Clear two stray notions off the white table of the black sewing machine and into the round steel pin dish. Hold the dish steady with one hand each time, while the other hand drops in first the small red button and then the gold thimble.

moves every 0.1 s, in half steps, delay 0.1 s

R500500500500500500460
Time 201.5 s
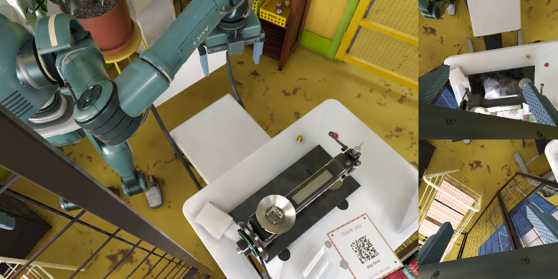C564 R388638272501600500597499525110e313596278 L503644368499600500597501525110e453604313

R505504504500500497460 L499500498497510500500e491480504
R516508509500500493460 L499498496494528499500e482456513
R525512514502500489460 L500496493492542496500
R530516518502498486460 L500496490491546494500
R535520519502498486460 L502496486487552492500
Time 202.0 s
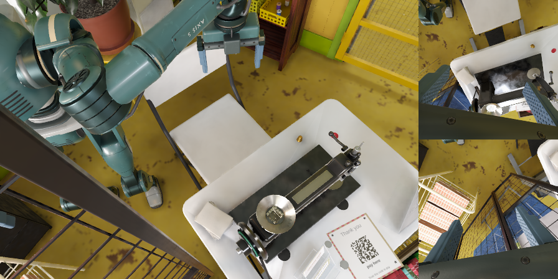C564 R392640275508600501596492526071e313597277 L503643367501600495600499499110e450596316

R538522520503500483460 L504496485483562490500e487452526
R540520523503500483460 L504494485482566488500
R539520524502500482467 L506494484480568485500
R540522523503500480500 L508494480479568483500
R539522521505500482500 L509494479477566482500
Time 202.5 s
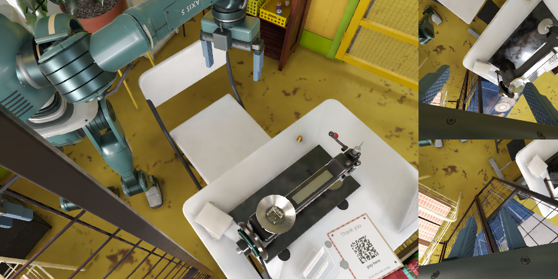C564 R403646281523597504594476525026e315602275 L504642362504597475581483444110e447584324

R539520521503500483500 L511494478478564479500
R540520523503500483500 L511494478477564477500
R540520523505500482500 L512494475476564476500
R539520521505500482500 L514494471474564477500
R539520521503500483500e510512498 L515494470474562474500
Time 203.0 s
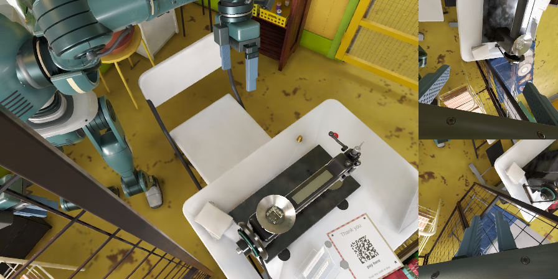C564 R413651287538592508589461524020e317607273 L507641355501588452531455416110e449575337

R539520521504502485500 L517494469474562474500
R539520521504502485500 L517494466475562471500
R539520521504500485500 L518496463474560470500
R539518521504500485500 L518496460474560470500
R539518521504502485500 L519496457474560470500
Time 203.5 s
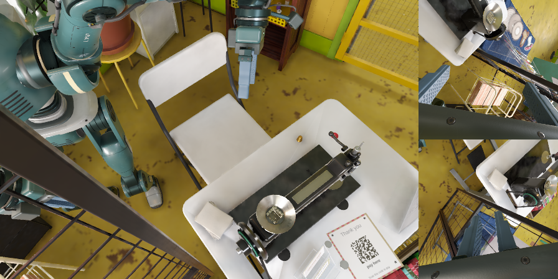C564 R424656293551585511583448522020e322612272 L512639346489575435470435430110e455572350

R541520520503502483500 L520496452475560468500
R541520520504500485500 L520498449474558467500
R539518521504500485500 L521498446474558467500
R539518521504500485500 L522500441474558467500
R539518521504500485500 L523500435475556464500
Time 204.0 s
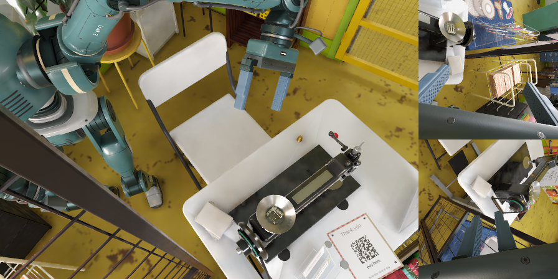C564 R435661299562577513575436519020e327617272 L518639332472564429423440476110e464577357

R539518521505500487500 L524502430474554462500
R538518520505502487500 L524502422472554461500
R539518521505502487500 L525504417472554461500
R537518521504500488500 L524506412472550461500
R533516519502500489500e523512508 L524506412472544461500
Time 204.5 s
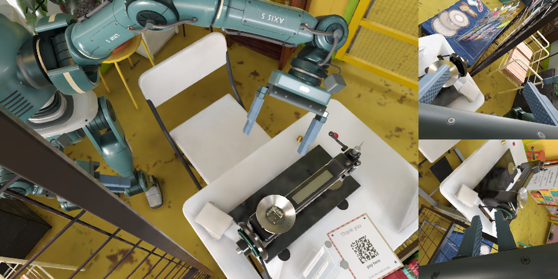C564 R445666305571568516567427516020e333623274 L525640311458560431409473532110e475589356

R529512514503500490500e520508508 L520506417475538464500
R525510514503500490500e516512506 L515504428478530469500
R517508510 L512504450486518480500
L504502478493508490500
hold
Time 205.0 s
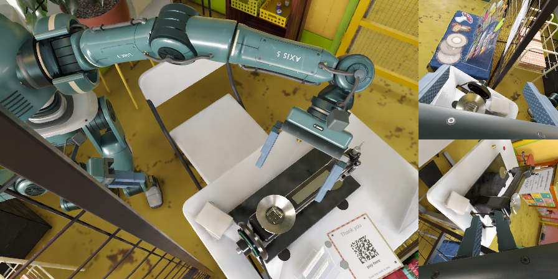C564 R450669308575564517562423514020e337625275 L528641295455559433417500555110e480601350

hold
hold
hold
L502502499
R500506500e500508500 L500508500e500510500
R500518500e500520500 L500518500e500520500
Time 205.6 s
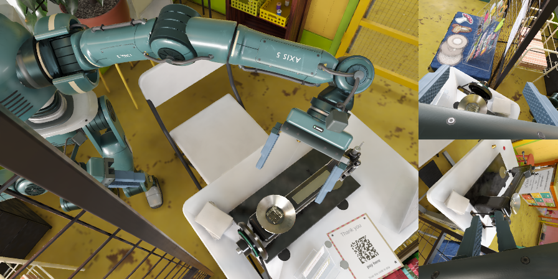C564 R450669308575564517562423514020e337626275 L528642295456559432417501555110e480602350

R500532500e500532500 L500530500e500532500
R500542500e500540500 L500540500e500540500
R500552500e500548500 L501552502e500546500
R500554500e500550500 L500556500e502546499
R500550500e500548500 L500550500e502546499
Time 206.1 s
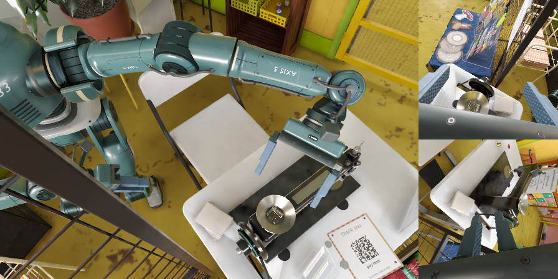C564 R450681308575564517562423514020e337637275 L528653295456559432417500555110e480612350

R500546500e500546500 L500546500e500544500
R500540500e500542500 L500540500e500542500
R500540500e500540500 L500542500e500542500
R502540499e500540500 L500542500e500542500
R500542500e500542500 L500542500e500542500
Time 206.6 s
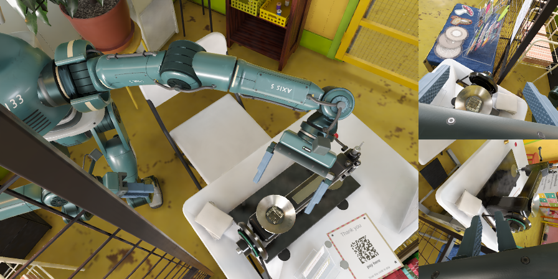C564 R450693308575564517562423514020e337649275 L528665295456559432417500555110e480624350

R500542500e500542500 L500540500e500542500
R500544500e500542500 L500542500e500542500
R500540500e500542500 L500542500e500542500
R500540500e500542500 L500542500e500542500
R500540500e500542500 L500540500e500542500
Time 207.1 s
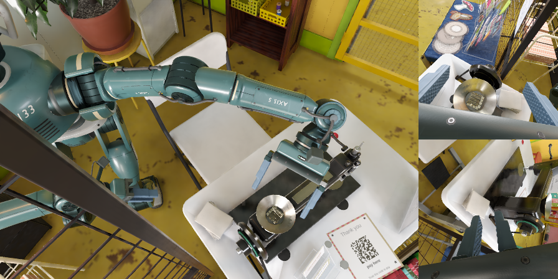C564 R450704308575564517562423514020e337660275 L528676295456559432417500555110e480635350

R500542500e500540500 L500540500e500542500
R500534500e500538500 L500534500e500540500
R500524500e498530501 L500524500e498534501
R500510500 L500510500
hold
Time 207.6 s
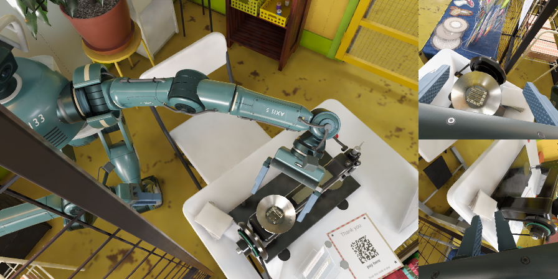C564 R450711308575564517562423514020e337668275 L528684295456559432416500555110e480644350

hold
hold
hold
R500502500 L503522493
L502544486e504526478
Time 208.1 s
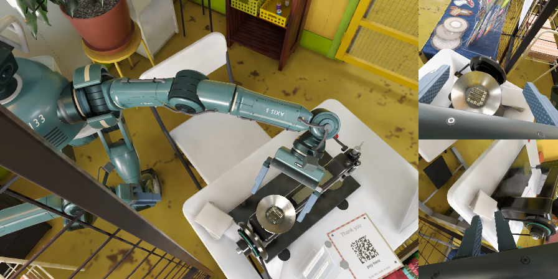C564 R450711308575564517562423514020e337668275 L528685295456559432417501555110e480645350

L506558484501500502500e503534473
L504558485e503536473
L501550492
L500542497
L500530500
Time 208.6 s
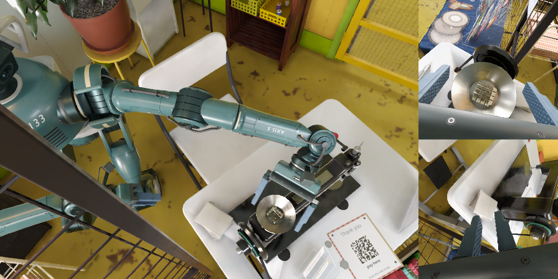C564 R450711308575564517562423514020e337668275 L529699292455559433417500555110e481653344

L500522500
L500510500
hold
hold
L500500500502498499477
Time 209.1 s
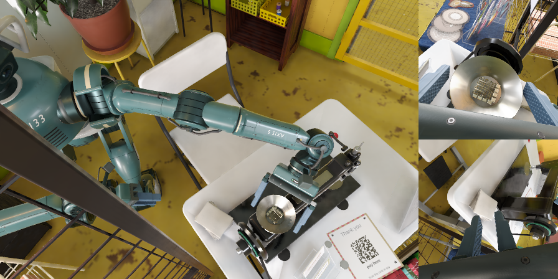C564 R450711308575564517562423514020e337668275 L529702292455559432417500555110e482654344

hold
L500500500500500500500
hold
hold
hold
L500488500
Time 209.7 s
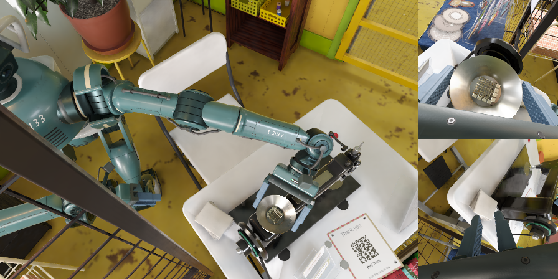C564 R450711308575564517562423514020e337668275 L529702292456559433416500555099e481653344

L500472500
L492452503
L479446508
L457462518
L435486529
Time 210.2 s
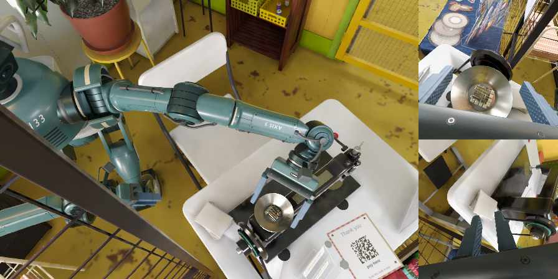C564 R450711308575564517562423514020e337668275 L525692294456559432416500555100e477642344

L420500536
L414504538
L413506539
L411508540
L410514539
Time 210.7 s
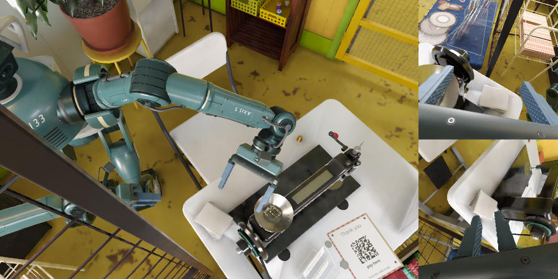C564 R450711308575564517562423514020e337668275 L502692304456558432416500554095e461623344

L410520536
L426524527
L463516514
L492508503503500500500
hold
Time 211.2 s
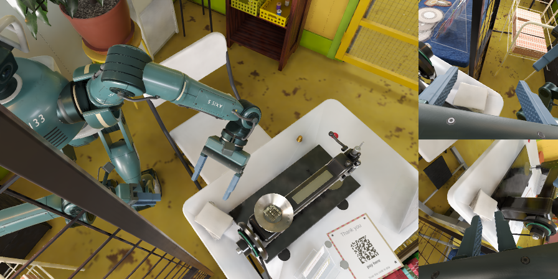C564 R450711308575564517562423514020e337668275 L488696309456559432416500554087e453617344

hold
L525486490500500500523
L554472479
L578468472
L589470467
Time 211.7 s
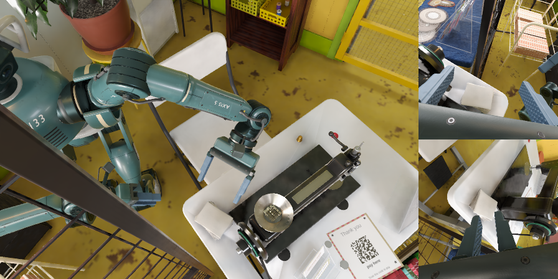C564 R450711308575564517562423514020e337668275 L497691306456559433416499555107e457620344

L595478465
L597486464497500500500
L592492465
L585498467
L569500473500500500500
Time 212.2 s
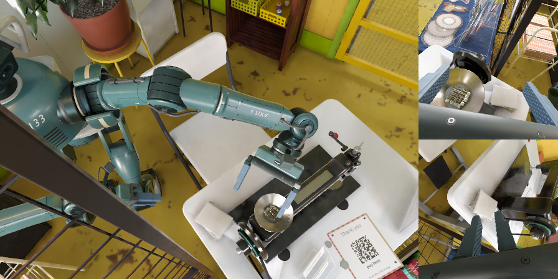C564 R450711308575564517562423514020e337668275 L522688297456559433416500555110e474637345

L551500482
L528500490
hold
L502500499497500500500
L499500498
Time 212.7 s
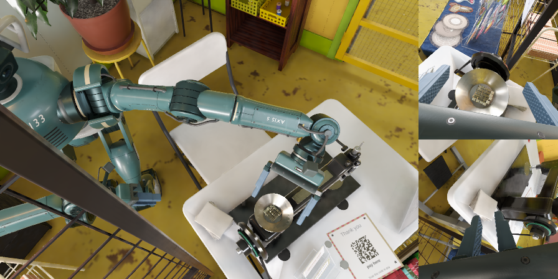C564 R450711308575564517562423514020e337668275 L529688294455559433417500555110e480647346

hold
hold
L497522495
L494544492500498500500
L494552492
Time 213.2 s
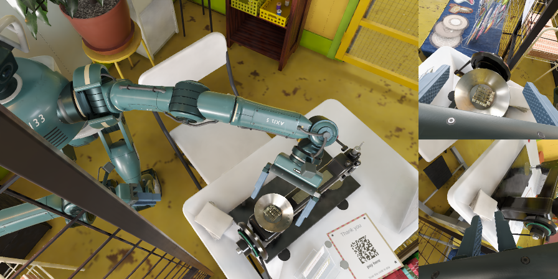C564 R450711308575564517562423514020e337668275 L528693293456559432416500555110e480648345

L498546497
L500536500
L500526500
L500512500
L500504500
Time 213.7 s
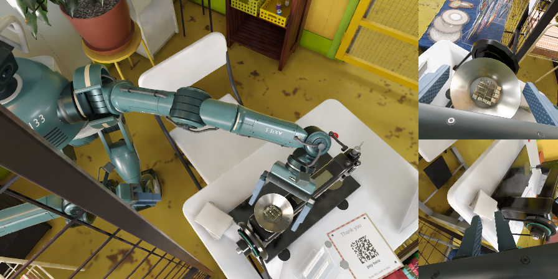C564 R450711308575564517562423514020e337668275 L528701293456559432416500555110e480650344

hold
L500500500
L500500500500500500477
hold
hold
hold
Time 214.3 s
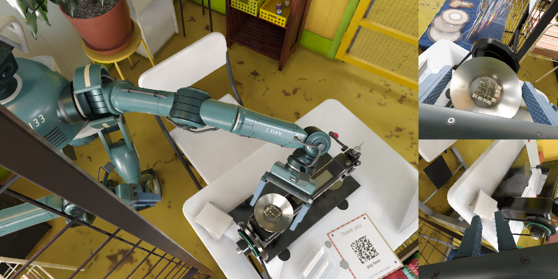C564 R450711308575564517562423514020e337668275 L528701293456559432416500555099e480650344

hold
hold
L500488500
L498472501
L492452503
L481446508
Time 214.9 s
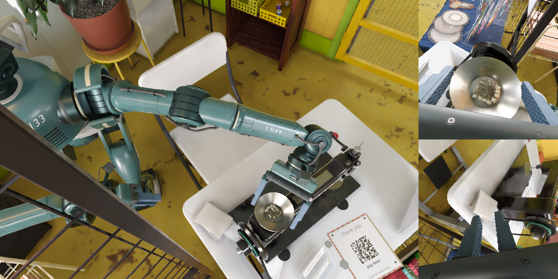C564 R450712308575564517562423514020e337668275 L527696293456559432416500554099e479647344

L457460518
L430482529
L416496537
L411502540
L411506540503502500500
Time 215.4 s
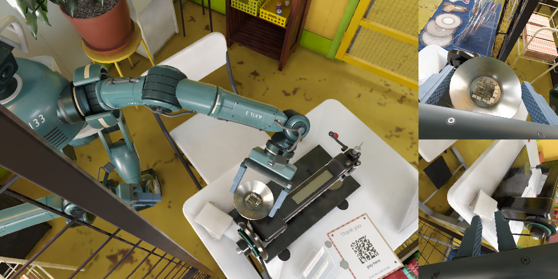C564 R450711308575564517562423514020e337668275 L510691301456558432416500554099e465627343

L412508538
L413512536
L415520535
L416532530500500500500
L421546524
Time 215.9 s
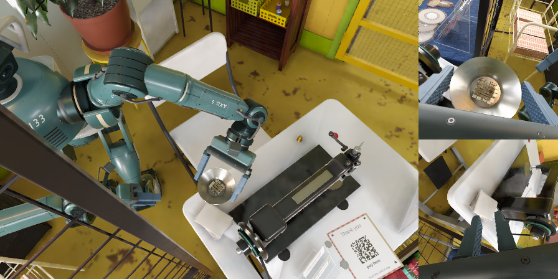C564 R450711308575564517562423514020e337668275 L486696310456559432416500554099e452616344

L434558514e493496497
L447568505e509508496
L461566500
L473558497
L482544495
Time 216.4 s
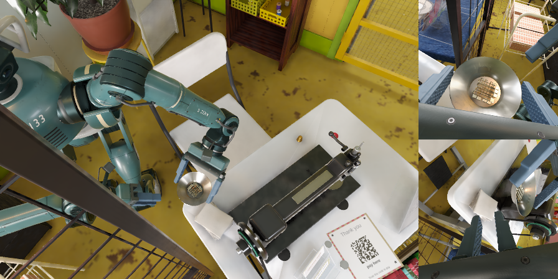C564 R450711308575564517562423514020e337668275 L473712311456559432416500555099e454618342

L486534498
L493518500
hold
hold
R519504506 L500498500
